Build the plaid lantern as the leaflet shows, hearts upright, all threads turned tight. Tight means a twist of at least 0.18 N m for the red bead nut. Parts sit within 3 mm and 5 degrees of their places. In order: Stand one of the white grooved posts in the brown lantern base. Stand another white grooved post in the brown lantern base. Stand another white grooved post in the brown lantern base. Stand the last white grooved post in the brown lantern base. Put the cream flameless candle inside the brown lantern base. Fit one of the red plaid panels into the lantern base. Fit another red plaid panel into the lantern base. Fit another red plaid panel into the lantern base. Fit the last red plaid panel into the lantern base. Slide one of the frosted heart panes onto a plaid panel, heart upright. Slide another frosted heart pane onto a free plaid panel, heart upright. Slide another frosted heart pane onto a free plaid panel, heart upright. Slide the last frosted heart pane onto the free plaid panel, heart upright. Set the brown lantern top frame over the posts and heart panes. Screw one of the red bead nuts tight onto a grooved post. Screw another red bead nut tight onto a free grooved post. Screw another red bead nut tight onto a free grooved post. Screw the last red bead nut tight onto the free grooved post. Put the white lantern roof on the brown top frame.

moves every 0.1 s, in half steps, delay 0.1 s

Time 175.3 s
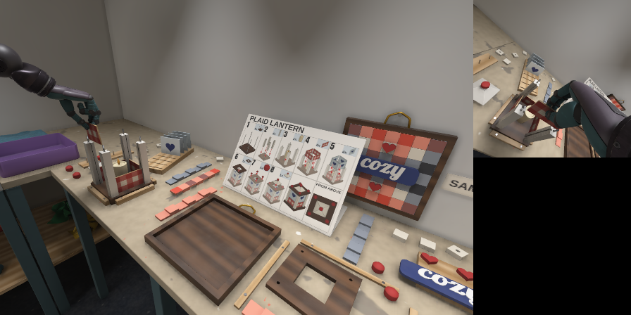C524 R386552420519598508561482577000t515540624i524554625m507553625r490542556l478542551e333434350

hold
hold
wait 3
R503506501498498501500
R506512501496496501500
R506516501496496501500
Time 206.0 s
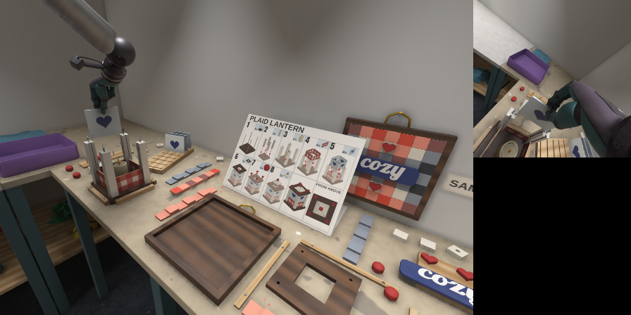C524 R388544439484598509423482561000t516540624i523554625m507553625r490543556l478541551e381442365

hold
hold
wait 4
R495498492503494491500
R491500487505490482500
R490504488505490482500
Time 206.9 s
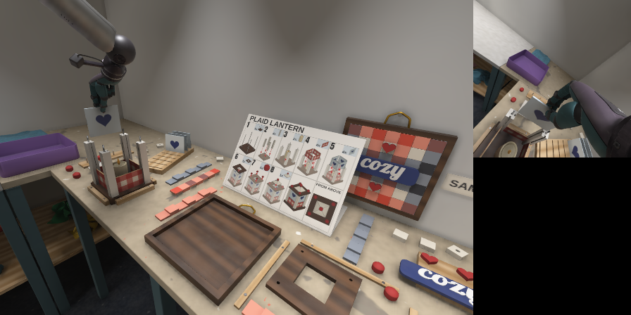C524 R388543439485598510423482561000t516540624i523554625m507553625r490543556l478541551e381442365

R493508490
R498508497
R501508497500498500500
R501506497
R501504497
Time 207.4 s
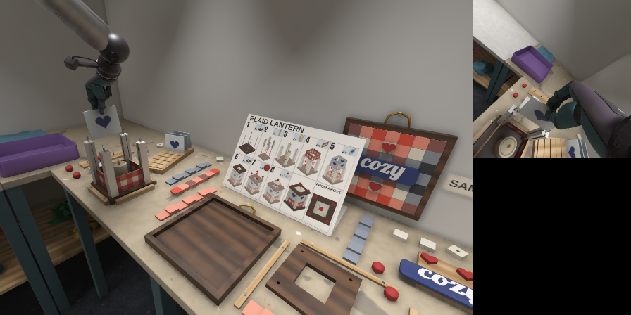C524 R387545438492599511419487557000t516540624i523554625m507553625r490543556l478541551e379441364

R499502498500502500500
R497502499500504500500
R498500497500500500500
R501500494500496500500
R499500491500496500500
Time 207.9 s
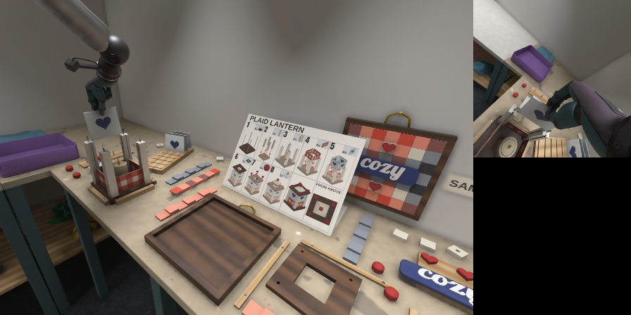C524 R387546438491599511419487557000t516540624i523554625m507553625r490543556l478541551e379441364

R497502492498500501500t500517493
R497502495498502504500
R499504498496502505500
R502504499496500505500
R503502501
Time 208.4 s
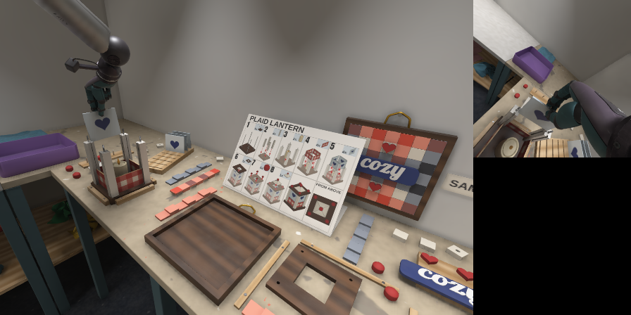C524 R387546438490599510419486557000t515540624i523554625m507553625r490543556l478541551e380441364

R502500499498496501500
R500498500498494501500
R501500497498500501500
R502500496498508501500
R502500496498506501500
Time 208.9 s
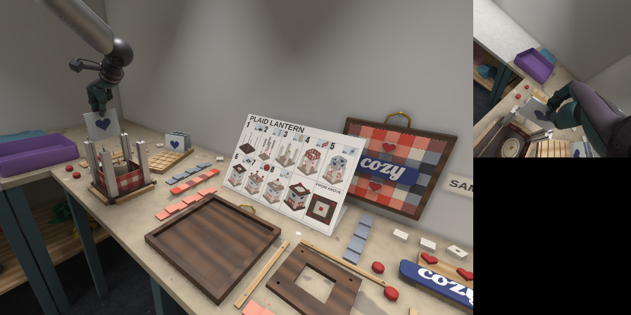C524 R387547438488599508418486556000t515540624i523554625m507553625r490543556l478541551e381442366

R502500499497500502500
R504502502495496503500
R506504506495498503500e504514521
R506502506496500505500
R505502504
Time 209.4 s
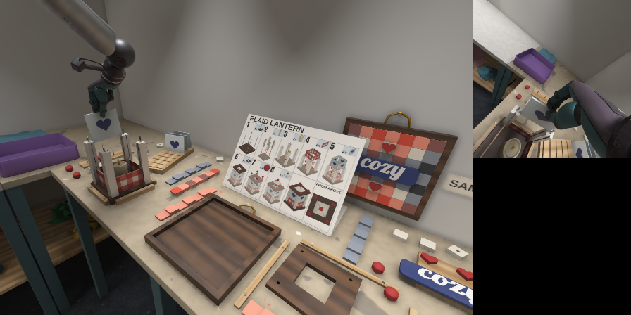C524 R388547439487599505419486557000t515540624i523553625m507553625r490543556l478541551e381443367

hold
R504504499498500501500
hold
hold
hold
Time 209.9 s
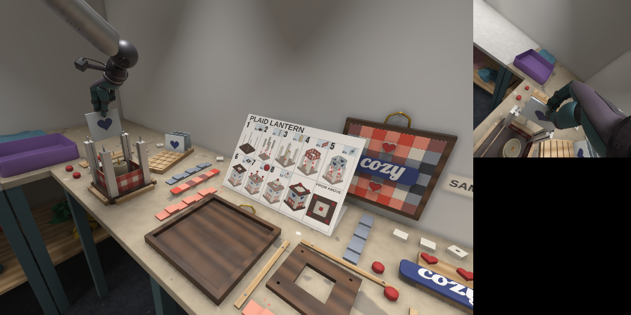C524 R388547439485599504419485557000t515540624i523554625m507553625r490543556l478541551e382444369

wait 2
R502496499
R502490499
R501484497
R499480496
R499478496
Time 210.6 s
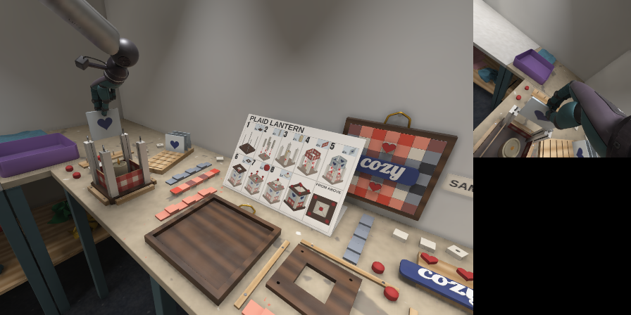C524 R388546440485599504419486558000t515540624i523553625m507553625r490543556l478541551e381444368

R499480496
hold
R501492497
hold
hold
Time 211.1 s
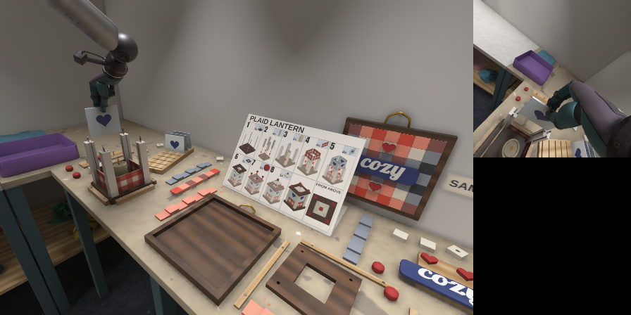C524 R388543439485599504419486557000t515540624i523553625m507553625r490543556l478541551e380443367

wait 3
R495500492507504493500
R491504487516508487500
R490506485
R493508490510504493500
R498508494
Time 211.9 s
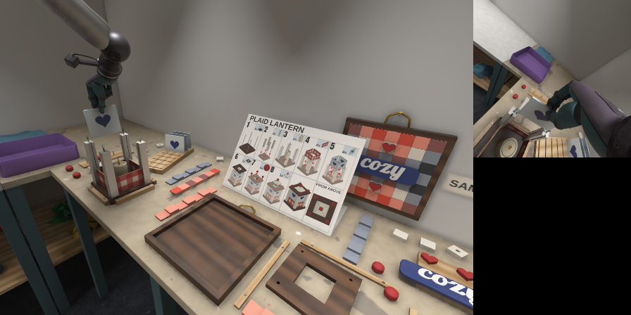C524 R387544438490599510421486559000t515540624i523553625m507553625r490543556l478541551e378441364

R501508497502500499500
R501506497
R501506497
R502504496500498500500
R502502496500496500500
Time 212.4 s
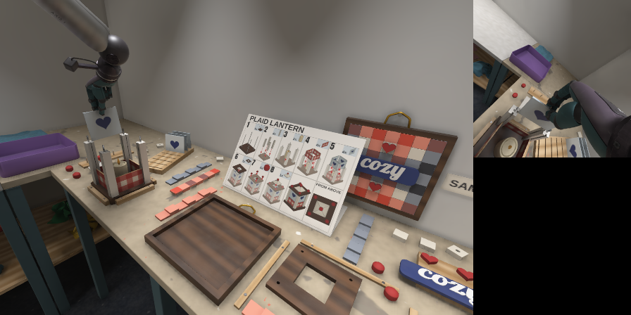C524 R387545438491599511421486559000t515540624i523553625m507553625r490543556l478541551e379441364

R499500498500500500500
R494500499500506500500
R494500494500504500500
R496500491498500501500
R500502493
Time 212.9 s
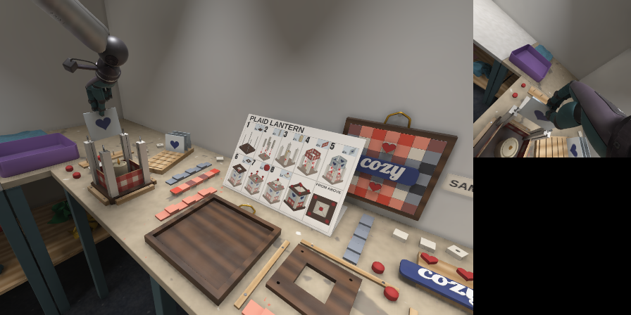C524 R387546438491599511421486560000t515540624i523553625m507553625r490543556l478541551e379441364

R503504498495498503500
R503504501495500503500
hold
R501500497498504504500
R502498496499506503500
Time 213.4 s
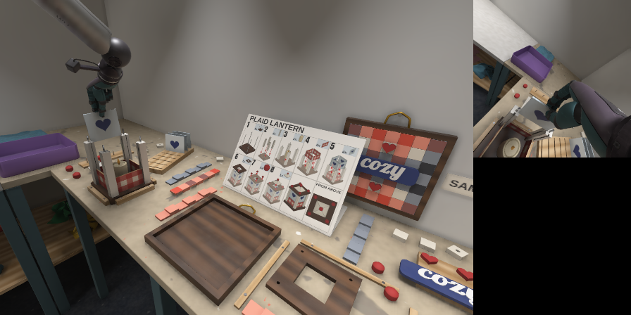C524 R387547438489599508421486560000t515540624i523553625m507553625r490543556l478541551e380442365

R501498497499500503500
R498500501498490501500
R498500501498492501500
R503500501498500501500
R504502499497506502500
